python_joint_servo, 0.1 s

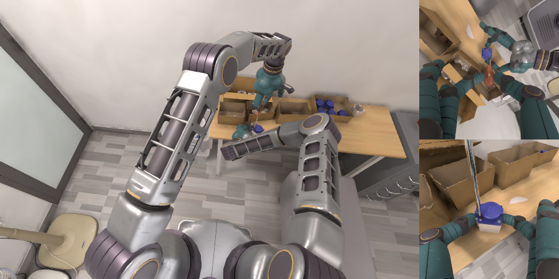R joints 20 90 23 96 25 -87 51, 804 -197 35, 72 -48 -50, -54 -84 3, 57, tips 0 -45 223, 37 136 228, 0 41 224, -37 125 232. L joints -25 69 -2 58 -17 62 1, 803 -177 295, 0 -3 -100, -84 55 -2, 19, tips 0 25 231, 37 -124 233, 0 -22 234, -37 -124 232. Torso joints 231. Camera 46 6 1167, 51 6 -86, 12 -99 0
right.servo_j([0.347, 1.564, 0.404, 1.668, 0.444, -1.512, 0.894])
right.gripper.move(0.057)
right.move_thumb(0.000, -0.045, 0.223)
right.move_index(0.037, 0.136, 0.228)
right.move_middle(0.000, 0.041, 0.224)
right.move_ring(-0.037, 0.125, 0.232)
left.servo_j([-0.444, 1.209, -0.037, 1.006, -0.295, 1.075, 0.010])
left.gripper.move(0.019)
left.move_thumb(0.000, 0.025, 0.231)
left.move_index(0.037, -0.124, 0.233)
left.move_middle(0.000, -0.022, 0.234)
left.move_ring(-0.037, -0.124, 0.232)
torso.move(0.231)

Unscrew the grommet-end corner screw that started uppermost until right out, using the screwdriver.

right.servo_j([0.346, 1.564, 0.404, 1.667, 0.445, -1.513, 0.893])
right.gripper.move(0.043)
right.move_thumb(0.000, -0.030, 0.218)
right.move_index(0.037, 0.142, 0.224)
right.move_middle(0.000, 0.017, 0.216)
right.move_ring(-0.037, 0.124, 0.232)
left.servo_j([-0.401, 1.219, 0.050, 0.986, -0.379, 1.110, -0.392])
left.gripper.move(0.004)
left.move_thumb(0.000, 0.009, 0.225)
left.move_middle(0.000, 0.006, 0.222)
